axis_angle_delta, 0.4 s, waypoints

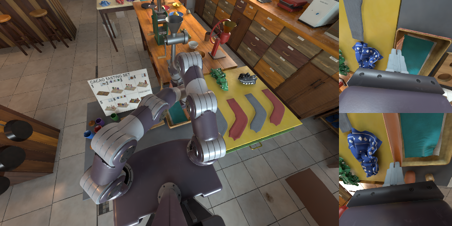R 553 -281 151, 1 -27 -96, 0 96 -27, 2. L 369 -281 150, 1 -27 -96, 1 96 -27, 2. Base. Camera 6 -22 845, 47 -14 -87, -30 -96 0

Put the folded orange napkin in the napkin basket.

right position: -0.1 7.3 -7.5; rotation: -1.00 0.01 -0.04 7.5; gripper: 0.0
left position: 0.1 7.3 -7.5; rotation: -1.00 0.00 -0.02 8.0; gripper: 0.4
